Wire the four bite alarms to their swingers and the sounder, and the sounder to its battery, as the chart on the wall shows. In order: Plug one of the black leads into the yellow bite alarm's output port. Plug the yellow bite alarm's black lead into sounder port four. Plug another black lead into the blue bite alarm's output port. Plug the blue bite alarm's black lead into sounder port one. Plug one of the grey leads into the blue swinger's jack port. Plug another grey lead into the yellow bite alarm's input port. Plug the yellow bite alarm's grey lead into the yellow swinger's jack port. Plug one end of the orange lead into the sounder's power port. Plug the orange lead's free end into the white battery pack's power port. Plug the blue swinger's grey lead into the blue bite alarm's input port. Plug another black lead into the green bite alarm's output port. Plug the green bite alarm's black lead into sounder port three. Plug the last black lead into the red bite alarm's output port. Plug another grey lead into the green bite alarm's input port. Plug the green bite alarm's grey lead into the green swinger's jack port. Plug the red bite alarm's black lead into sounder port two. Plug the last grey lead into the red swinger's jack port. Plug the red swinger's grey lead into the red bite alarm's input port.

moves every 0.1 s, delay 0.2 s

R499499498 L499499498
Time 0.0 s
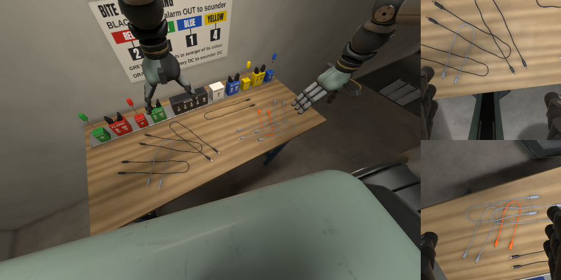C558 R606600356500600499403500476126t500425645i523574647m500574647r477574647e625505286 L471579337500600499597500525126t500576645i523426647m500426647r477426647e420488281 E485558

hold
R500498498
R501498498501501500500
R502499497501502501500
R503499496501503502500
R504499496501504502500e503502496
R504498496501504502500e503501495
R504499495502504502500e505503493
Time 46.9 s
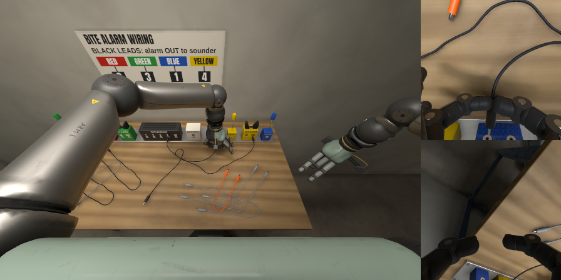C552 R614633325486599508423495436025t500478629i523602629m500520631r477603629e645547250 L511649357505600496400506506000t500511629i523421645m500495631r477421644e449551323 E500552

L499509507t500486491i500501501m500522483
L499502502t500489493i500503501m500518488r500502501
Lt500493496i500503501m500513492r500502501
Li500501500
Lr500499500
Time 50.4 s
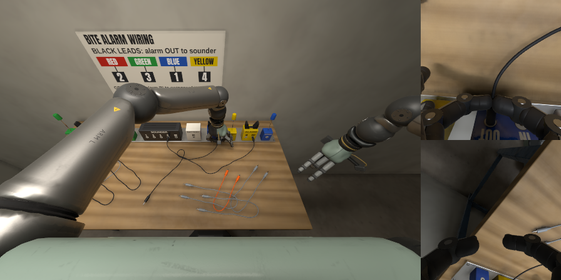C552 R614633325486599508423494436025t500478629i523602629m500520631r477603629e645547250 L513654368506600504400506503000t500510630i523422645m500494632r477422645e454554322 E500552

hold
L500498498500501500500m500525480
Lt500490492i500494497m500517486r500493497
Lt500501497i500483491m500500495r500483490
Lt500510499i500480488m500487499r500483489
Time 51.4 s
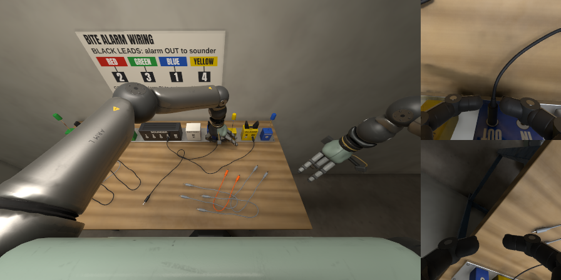C552 R614633325486599508423495436025t500478629i523602629m500520631r477603629e645548250 L513653368506600504400506504023t500521629i523400631m500481630r477400632e454554322 E500552

hold
L499498497
L499489492
L497480487500502500500
L489480481500511500500
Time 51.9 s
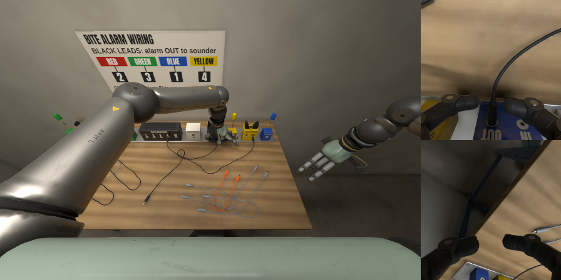C552 R614633325486599508423495436025t500478629i523602629m500520631r477603629e645548250 L513652367506600504400506504024t500522629i523398629m500480631r477398630e453553322 E500552

L482485477501521500500
L477492478501527500500e469485501
L476498479500529500500e474486499
L476500479500530499500
L476500480500530499500
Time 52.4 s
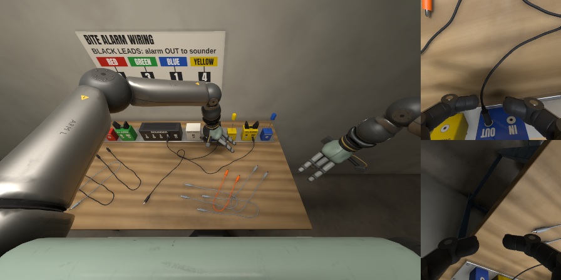C552 R614633325486599508423495436025t500478629i523602629m500520631r477603629e646548250 L504646357507600503409505542024t500522629i523398629m500480631r477398630e438544323 E500552

L475500481501529499500
L476501480501529499500
L476500480500530499500
L476500480500530500500
L476501480500530499500e483489494
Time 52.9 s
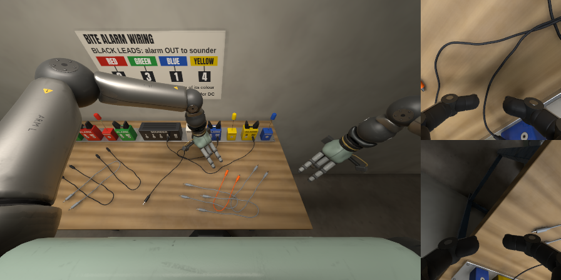C552 R614633325486599508423495436025t500478629i523602629m500520631r477603629e646548250 L491646346510600500446506584024t500522629i523398629m500480631r477398630e423539320 E500552

L476500481500529499500
L476500481500529499500
L476500481500529499500
L475500480500530499500
L477500481500530499500
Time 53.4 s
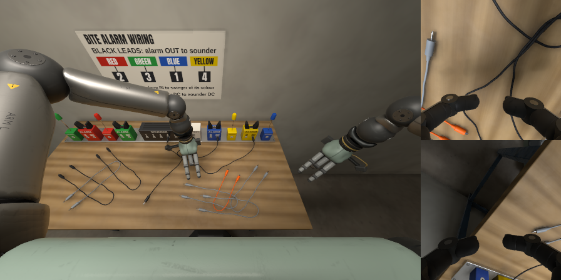C552 R614633325486599508423495436025t500478629i523602629m500520631r477603629e646548250 L478647336510599495500505600024t500522629i523398629m500480631r477398630e412534316 E500552

L477501480500530499500
L476500480499529499500e482502492
L476500481499529499500e482506492
L476501480499530499500e482508492
L477501481499529499500e484504492
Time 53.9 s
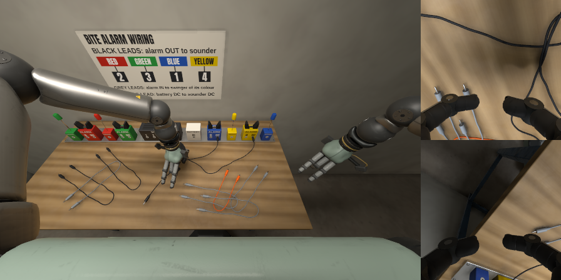C552 R614633325486599508423495436025t500478629i523602629m500520631r477603629e646548250 L465647325508599489554505584024t500522629i523398629m500480631r477398630e402533312 E500552

L476501480499530499500e484505491
L476500480499530500500e483506491
L476500480499530500500e487505492
L476500480499530500500e485507491
L477501480499530500500e485506491
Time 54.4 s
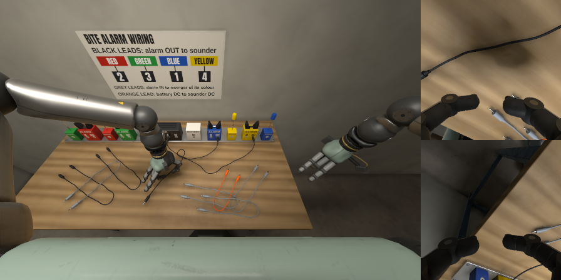C552 R614633325486599508423495436025t500478629i523602629m500520631r477603629e646548250 L453647315501599485591505541024t500522629i523398629m500480631r477398630e393536306 E500552

L477501480499530500500e489500492
L476500480499530500500
L476500480499529500500
L477502480499529500500e486507489
L481506483499525500500e490512492
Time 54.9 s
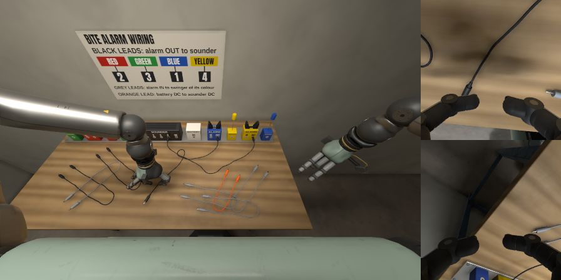C552 R614633325486599508423495436025t500478629i523602629m500520631r477603629e646548251 L440648305493599485599505486024t500522629i523398629m500480631r477398630e385537301 E500552

L485511487499519501500e494511497
L490517492499512501500
L495519496500505500500
L498512498
hold
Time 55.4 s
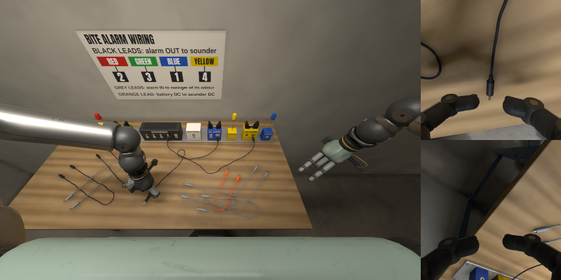C552 R614633326486599508423495436025t500478629i523602629m500520631r477603629e646548251 L433655299488598486590505456024t500522629i523398629m500480631r477398630e382543299 E500552

hold
L500499499500500500500
L499500499t500497501m500502500
L498506501t500498500i500500501m500502499
L497512501t500495498i500503503m500508496r500502501e501512501
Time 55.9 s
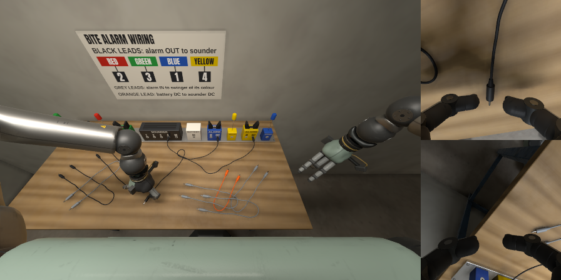C552 R614633326486599508423495436025t500478629i523602629m500520631r477603629e646548251 L433656299488598486590505456024t500522629i523398629m500480631r477398630e382544299 E500552

L497513500t500500499i500500501m500501500r500500499e500516500
L498511500t500497499i500502502m500505499r500501500e500514500
L499511499t500501501i500499499m500498502r500498498e500511501
L499510499t500499500m500502500r500499500
L499506499t500494498i500501500m500509496r500501501
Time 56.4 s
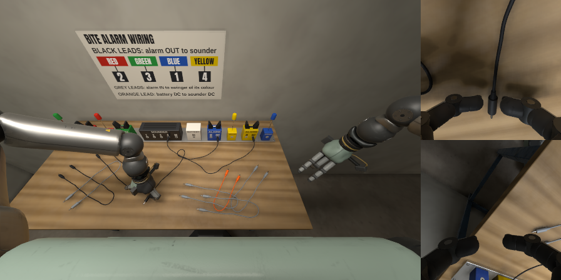C552 R614633325486599508423495436025t500478629i523602629m500520631r477603629e646548251 L433663300488598486590505456016t500519628i523399631m500485629r477399630e382550299 E500552

Lt500498501i500498498m500502501r500499500
Lt500496501m500503502
Lt500497501m500502502
Lt500496501m500504501
Lt500496500m500505500
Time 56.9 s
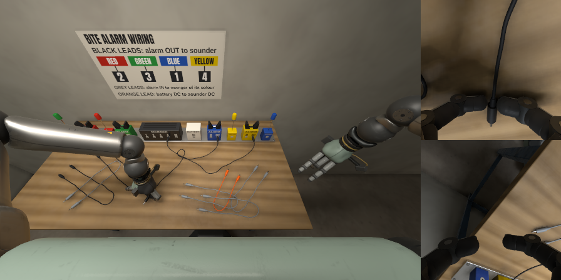C552 R614633326486599508423495436025t500478629i523602629m500520631r477603629e646548251 L432664300488598486590505457008t500515628i523400632m500489631r477397629e382551299 E500552

Lt500496500m500505500
Lt500497498i500498498m500507496r500502502
Lt500491494i500501501m500515489r500505505
Lt500486490i500504503m500522481r500506505
Lt500485490i500506505m500522483r500507505
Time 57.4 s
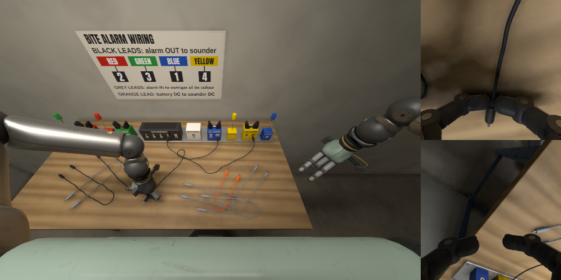C552 R614633326486599508423495436025t500478629i523602629m500520631r477603629e646548251 L432664300488598486590505457001t500512629i523401632m500494630r477399630e382551299 E500552

L500500499i500507506m500521484r500506505
Lt500488493m500519487r500507505
Lt500491495m500516490r500507504
Lt500493497i500505504m500513493r500504503
Lt500495498i500503503m500509495r500503502
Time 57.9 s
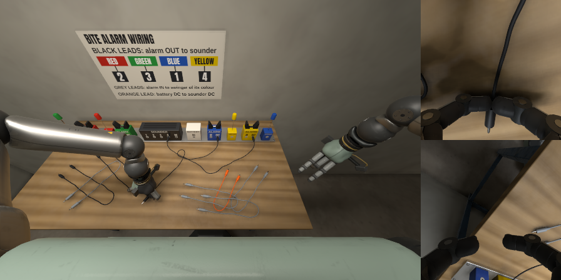C552 R614633326486599508423495436025t500478629i523602629m500520631r477603629e646548251 L432664300488598487590505457000t500510628i523403634m500494630r477410639e382551299 E500552

L499498499t500496498i500502501m500507496r500501500
L499489499i500501501m500508496r500498498
L500476499t500495497m500509495r500497498
L500461501500497500500t500494497i500497498m500510494
L498453503500493500500
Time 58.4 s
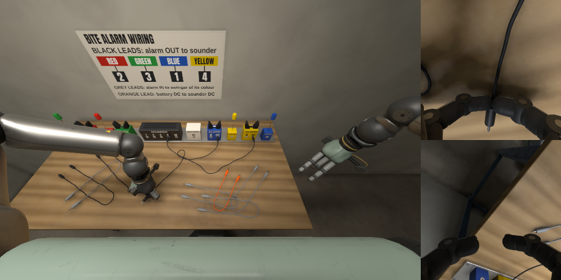C552 R614633325486599508423495436025t500478629i523602629m500520631r477603629e646548251 L432659300488598487590505457000t500511629i523406637m500494631r477410638e381548298 E500552

L496467509501484499500t500493496m500511493r500501500
L494488513501475499500
L492498516501470500500t500492496i500500499m500513492r500502501e493497492
L493500516501470500500
L493501516502470500500t500491495i500501500m500514491r500502501
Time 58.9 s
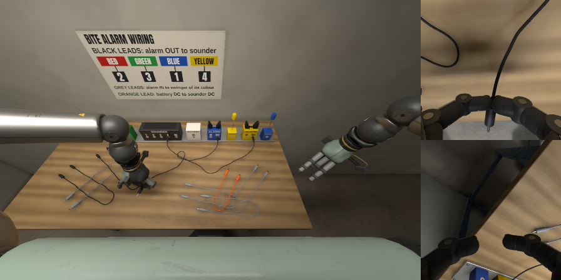C552 R614633326486599508423495436025t500478629i523602629m500520631r477603629e646548251 L430646306494599485599505490000t500511629i523405636m500494631r477410638e375541291 E500552

L493501515502470501500m500515490r500502501
L494500515502470501500t500490494m500516489r500502501
L494500514502471501500
L493500515502471501500t500490493i500497498m500517488r500502502
L493500515502471501500t500489493m500518487r500503502
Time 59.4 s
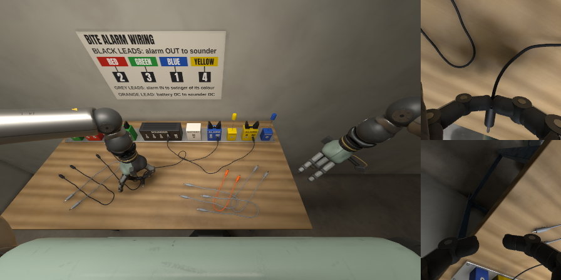C552 R614633326486599508423495436025t500478629i523602629m500520631r477603629e646548251 L427646315501599487589506546000t500510629i523411640m500494631r477413640e372543287 E500552

L494501515502470501500
L494501515502470501500t500488492i500498499m500520486r500503501e501500500
L494500515501471501500
L494500515501470501500i500501500m500521485r500502501
L494500515501470502500t500487491m500521484r500502501
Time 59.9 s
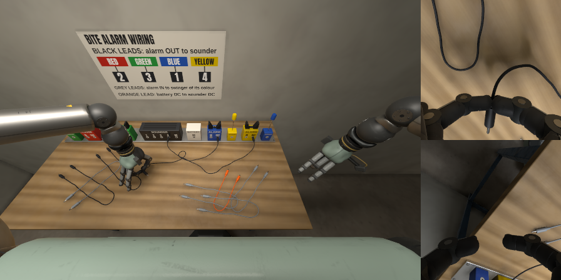C552 R614633326486599508423495436025t500478629i523602629m500520631r477603629e646548251 L424647324505599491550505586000t500510629i523408638m500494631r477417642e371544286 E500552

L493500515501471502500i500503502m500522483r500502502
L494500515501470502500t500486490i500506504m500523482r500503502
L494501515500470502500
L494501515500471502500
L494500515500471502500t500485490r500502501e505499507
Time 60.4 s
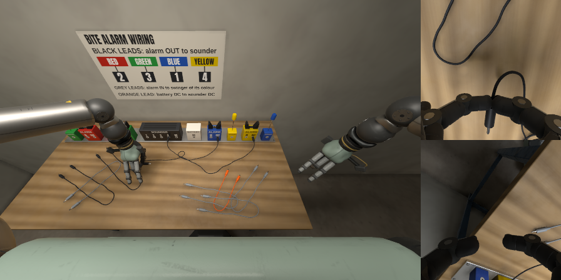C552 R614633325486599508423495436025t500478629i523602629m500520631r477603629e646548251 L421647333506600495494506600000t500510629i523414642m500494631r477419644e371546287 E500552

L494500515500470502500
L494500515500470502500
L494500515500470501500
L494500515499470501500
L494500515499471501500
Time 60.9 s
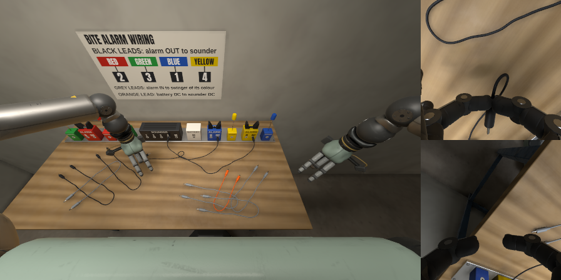C552 R614633325486599508423495436025t500478629i523602629m500520631r477603629e646548251 L418648341505600497442506581000t500510629i523415643m500494631r477421645e373547290 E500552

L494500515499470502500
L494500515499471501500
L494500516499471501500e509501510
L494501515498471501500e510500512
L494502516499473501500
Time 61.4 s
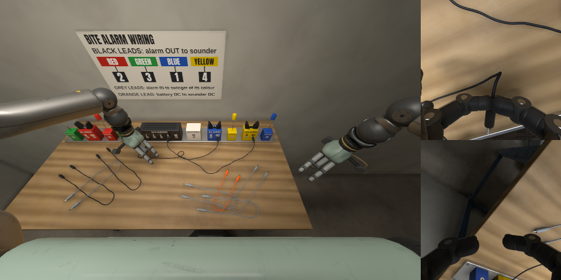C552 R614633325486599508423495436025t500478629i523602629m500520631r477603629e646548250 L415648350505600496407506537000t500510629i523415643m500494631r477421645e377549294 E500552

L496507516499480500500
L497514516499487500500
L498515517500493500500
L499515514501497500500
L499509507
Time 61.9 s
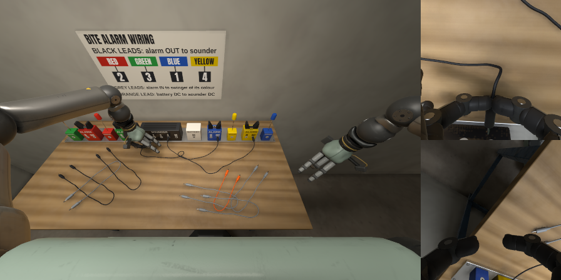C552 R614633325486599508423495436025t500478629i523602629m500520631r477603629e646548250 L414653360506600495400506504000t500510629i523415643m500494631r477421645e383552300 E500552

hold
hold
hold
L500495506500498500500
L500492511499495501500
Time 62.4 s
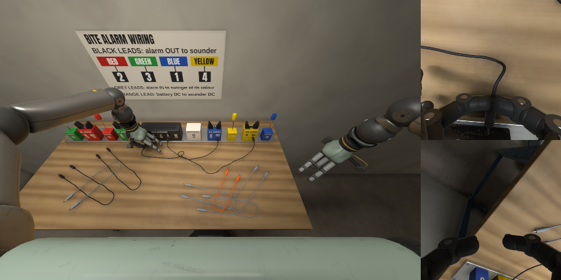C552 R614633325486599508423495436025t500478629i523602629m500520631r477603629e646548250 L413656362506600496400506503000t500510629i523415643m500494631r477421645e385554302 E500552

L500496511
L500501507
L500501505
L500498506
L500496507501502500500
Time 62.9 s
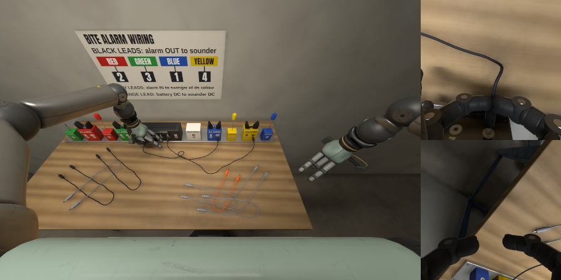C552 R614633325486599508423495436025t500478629i523602629m500520631r477603629e646548250 L414655367505600495400505499000t500510629i523415643m500494631r477421645e389554305 E500552

L501495509502504499500
L502495510504504499500t500485489m500524481r500501500
L502495511506503500500
L502495512508501500500
L502495510509500499500
